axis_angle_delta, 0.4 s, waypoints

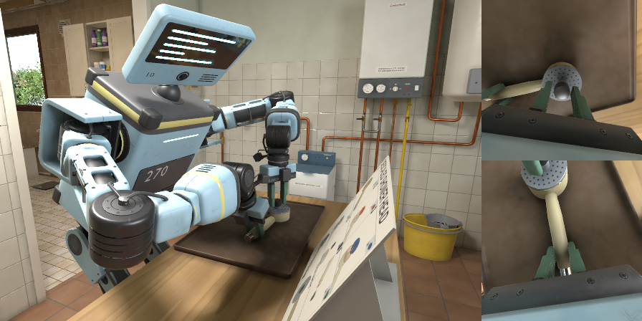R 415 -3 826, 5 48 -87, 99 -11 0, 24. L 430 142 869, 1 0 -100, 54 84 1, 36. Base. Camera 713 -724 1197, -42 88 -21, 90 43 0

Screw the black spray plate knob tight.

right position: 0.0 0.0 0.0; rotation: 0.79 0.61 -0.06 0.1; gripper: 0.0
left position: 0.0 0.0 0.0; rotation: -0.01 0.00 1.00 52.1
base: 0.0 0.0 0.0
